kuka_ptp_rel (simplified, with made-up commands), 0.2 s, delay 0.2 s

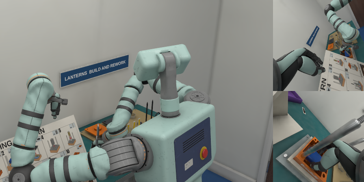R joints 108 35 -110 122 -160 89 -77, 433 -36 25, 0 1 -100, 100 -7 0, 32, tips 13 17 104, 20 61 105, 5 61 105. L joints 60 52 8 123 139 -132 59, 426 200 324, 10 -14 -99, -58 80 -17, 9, tips 13 -29 105, 18 -50 105, 4 -50 106. Torso joints 202. Base. Camera -573 1013 957, 57 -73 -39, -78 -63 5

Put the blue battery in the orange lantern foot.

R: PTP_REL {A1 0.45, A2 0.36, A3 0.23, A4 0.30, A5 0.49, A6 -0.18, A7 -0.37}
R: GRIP(36.0)
R: SET_thumb({thumb_x -0.1, thumb_y -2.3, thumb_z 0.1})
R: SET_index({index_x -0.1, index_y 1.7, index_z 0.0})
R: SET_middle({middle_x 0.1, middle_y 1.7, middle_z 0.1})
L: GRIP(8.4)
